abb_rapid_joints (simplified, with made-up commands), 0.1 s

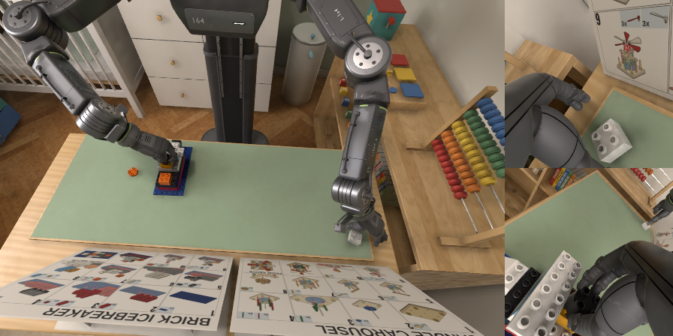R joints 62 54 -86 101 104 -51 -57, 431 -137 111, -1 2 -100, -1 100 2, 23, tips 12 20 104, 20 55 105, 4 57 105, -8 36 47, -18 35 43. L joints 77 35 -118 47 63 -58 103, 615 446 51, 0 0 -100, -37 -93 0, 81, tips 13 9 103, 19 -88 105, 5 -88 106, -8 -34 55, -18 -33 50. Torso joints 741. Base. Camera 803 132 700, -51 0 -86, -5 100 3
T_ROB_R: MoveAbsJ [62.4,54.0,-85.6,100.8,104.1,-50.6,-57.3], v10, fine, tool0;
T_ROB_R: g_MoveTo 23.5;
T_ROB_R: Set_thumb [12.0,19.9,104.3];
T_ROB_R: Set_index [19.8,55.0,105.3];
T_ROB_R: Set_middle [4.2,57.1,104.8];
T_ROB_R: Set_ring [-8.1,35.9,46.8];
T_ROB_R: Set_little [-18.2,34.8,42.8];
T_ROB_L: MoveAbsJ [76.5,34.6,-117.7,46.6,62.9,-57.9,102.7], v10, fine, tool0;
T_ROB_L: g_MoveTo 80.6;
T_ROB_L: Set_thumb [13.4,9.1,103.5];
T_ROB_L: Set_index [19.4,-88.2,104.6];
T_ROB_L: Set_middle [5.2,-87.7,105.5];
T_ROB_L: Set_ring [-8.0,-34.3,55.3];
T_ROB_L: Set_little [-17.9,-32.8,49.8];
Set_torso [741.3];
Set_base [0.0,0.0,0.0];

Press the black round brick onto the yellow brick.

T_ROB_R: MoveAbsJ [61.8,53.6,-85.9,100.0,104.1,-50.3,-58.0], v40, fine, tool0;
T_ROB_R: g_MoveTo 8.8;
T_ROB_R: Set_thumb [14.9,47.8,94.3];
T_ROB_R: Set_index [17.9,42.7,101.2];
T_ROB_R: Set_middle [4.4,43.0,99.5];
T_ROB_R: Set_ring [-8.2,36.1,46.5];
T_ROB_R: Set_little [-17.6,34.0,43.4];
T_ROB_L: MoveAbsJ [76.5,34.4,-117.6,46.2,63.0,-58.0,102.5], v20, fine, tool0;
T_ROB_L: Set_thumb [13.3,9.3,103.6];
T_ROB_L: Set_index [20.0,-88.8,104.4];
T_ROB_L: Set_middle [5.6,-90.1,104.9];
T_ROB_L: Set_little [-17.4,-32.9,49.1];
Set_base [0.1,0.0,0.0];
